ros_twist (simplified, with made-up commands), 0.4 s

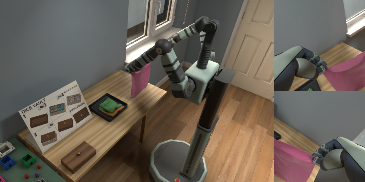R 506 -134 274, 5 46 -89, 99 6 8, 0, tips 14 37 103, 20 43 105, 4 41 104, -8 36 47. L 515 116 275, 5 -44 -90, -99 7 -9, 0, tips 14 -37 102, 19 -45 105, 6 -44 104, -9 -36 47. Base. Camera -263 1276 1194, 41 -67 -62, -82 -57 8

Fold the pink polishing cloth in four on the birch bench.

right_twist: {linear: {x: 0.046, y: -0.005, z: -0.033}, angular: {x: 0.00, y: -0.08, z: 0.00}}
right_gripper: {position: 0.000}
right_thumb: {thumb_x: 0.000, thumb_y: 0.000, thumb_z: 0.000}
right_index: {index_x: 0.000, index_y: 0.000, index_z: 0.000}
right_middle: {middle_x: 0.000, middle_y: 0.000, middle_z: 0.000}
right_ring: {ring_x: 0.000, ring_y: 0.000, ring_z: 0.000}
left_twist: {linear: {x: 0.046, y: 0.002, z: -0.035}, angular: {x: 0.00, y: -0.10, z: 0.01}}
left_gripper: {position: 0.000}
left_thumb: {thumb_x: 0.000, thumb_y: 0.000, thumb_z: 0.000}
left_index: {index_x: 0.000, index_y: 0.000, index_z: 0.000}
left_middle: {middle_x: 0.000, middle_y: 0.000, middle_z: 0.000}
left_ring: {ring_x: 0.000, ring_y: 0.000, ring_z: 0.000}
cmd_vel: {linear: {x: 0.000, y: 0.000}, angular: {z: 0.000}}
